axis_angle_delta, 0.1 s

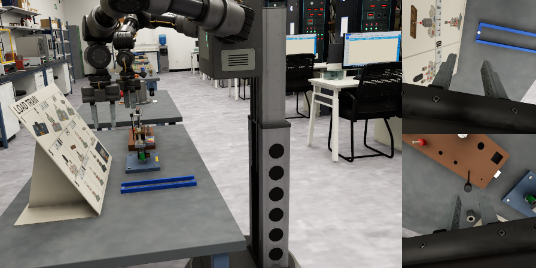R 444 -256 954, 0 0 -100, -73 68 0, 28. L 500 263 991, 0 0 -100, -100 2 0, 42. Base. Camera 351 1436 1242, -13 -96 -25, -99 14 -5

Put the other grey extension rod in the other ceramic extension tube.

right position: 0.0 0.0 -0.5; rotation: -0.15 -0.28 -0.95 0.5
left position: 0.0 0.1 0.0
base: 0.0 0.0 0.0
